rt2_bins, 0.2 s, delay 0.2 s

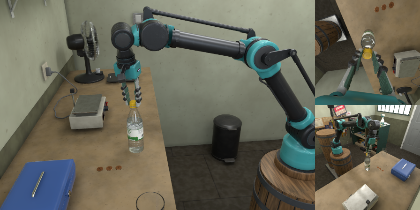R 951 -29 227, -7 -16 -98, 90 -44 0, 30. Camera 925 887 656, -7 -89 -44, -100 8 -2

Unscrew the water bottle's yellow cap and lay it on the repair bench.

0 128 128 128 129 128 126 255
